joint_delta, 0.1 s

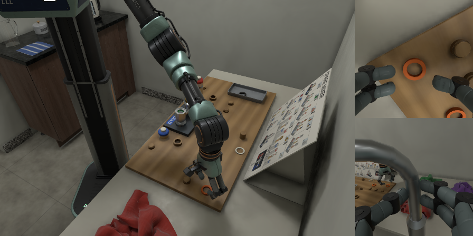R joints 30 3 74 81 -85 14, 606 -31 367, 14 97 -17, 99 -15 0, 13, tips 0 -15 144, 12 15 145, -12 14 145. L joints 18 34 51 34 -75 9, 456 543 45, 0 0 -100, -86 -51 0, 44, tips 0 31 130, 12 -30 131, -12 -30 131. Torso joints 930. Base. Camera 933 485 717, -77 -4 -64, -3 100 -3

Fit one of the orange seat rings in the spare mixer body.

R500500501500500502487t500531482i500470483m500470484 L502498493499505497499t500500500i500500500m500500500 B500500500
